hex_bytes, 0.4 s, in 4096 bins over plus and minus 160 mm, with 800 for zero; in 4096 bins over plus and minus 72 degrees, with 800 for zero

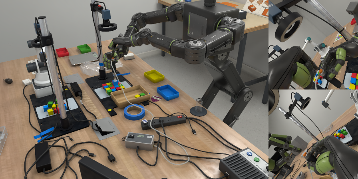R -151 641 1392, 27 2 -96, -96 -6 -27, 18, tips 15 28 124, 21 61 125, 4 60 125, -13 59 121, -28 57 109. L -143 590 1382, -55 83 1, 78 52 -35, 0, tips 21 -44 80, 18 -47 124, 6 -44 74, -10 -40 66, -22 -39 60. Base. Camera 846, -2 51 86, 100 5 0

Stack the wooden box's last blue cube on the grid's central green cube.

7A790A53D7BF7F5804F808008008008008008008008008008008008008008008009BA5E2941800800800FFF800800800800800800800800800800800800800800800800800800
